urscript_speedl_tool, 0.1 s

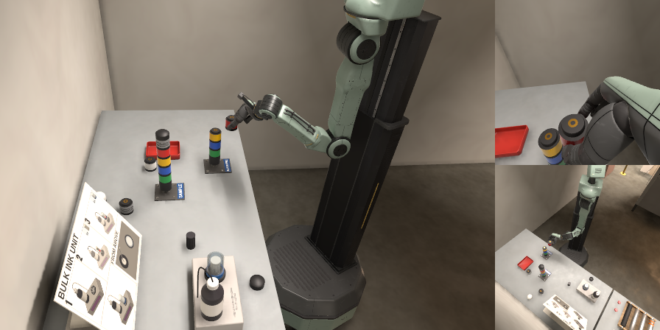R 8 852 1370, -61 78 13, 22 1 97, 27, tips 19 23 149, 20 85 150, 8 54 76, -13 51 68. Base. Camera 1106, 5 61 79, 100 -8 0

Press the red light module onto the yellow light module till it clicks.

speedl(in_tool([0.010, 0.006, 0.003, -0.08, -0.03, 0.03]), a=5)
rq_move(228)
set_thumb([0.000, 0.000, 0.000])
set_index([0.000, 0.000, 0.000])
set_middle([0.000, 0.000, 0.000])
set_ring([0.000, 0.000, 0.000])
set_base([0.000, 0.000, 0.00])
